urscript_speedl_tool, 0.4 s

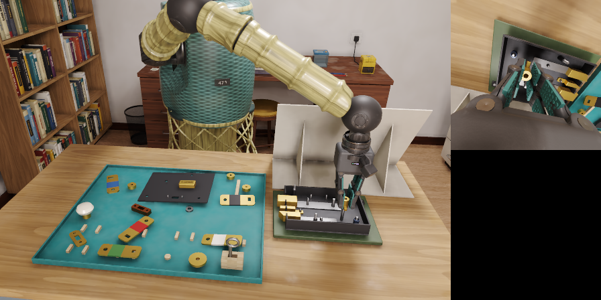R 306 550 759, 0 100 0, -99 0 11, 15. Base. Camera 641, 0 48 88, 100 0 0

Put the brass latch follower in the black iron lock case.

speedl(in_tool([0.000, -0.001, 0.093, 0.00, 0.00, 0.00]), a=5)
rq_move(255)
set_base([0.000, 0.000, 0.000])
